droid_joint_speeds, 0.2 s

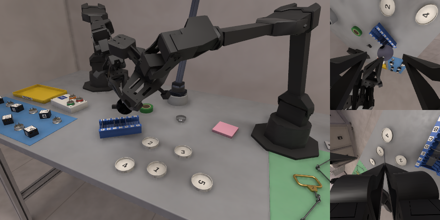R joints 53 25 73 15 47 -103, 389 28 170, 20 57 -80, -45 -67 -59, 0. L joints 31 23 75 42 78 -59, 410 100 192, -24 -62 -75, 95 1 -32, 66. Camera 776 419 407, -75 -47 -46, -54 84 2

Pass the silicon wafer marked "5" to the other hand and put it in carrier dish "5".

[0.01, -0.01, 0.12, 0.22, -0.35, -0.88, 1.00, 0.03, 0.18, -0.15, 0.22, -0.02, -0.43, 0.00]
